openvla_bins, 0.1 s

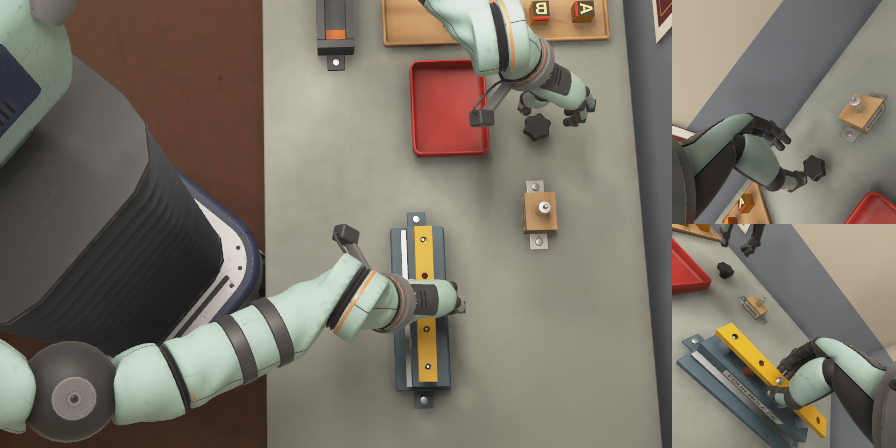R 109 95 1145, 0 20 98, 100 -3 1, 16, tips 13 26 104, 18 54 105, 3 54 105. L 267 -140 1188, 0 20 98, -99 -15 3, 41, tips 13 -13 105, 20 -66 106, 6 -66 105. Base. Camera 1223, 0 -19 -98

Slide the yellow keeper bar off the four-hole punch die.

128 127 124 128 128 128 3 128 127 128 128 128 128 128 128 128 128 128 128 128 128 128 127 128 128 128 128 128 128 128 128 128 128 128 128
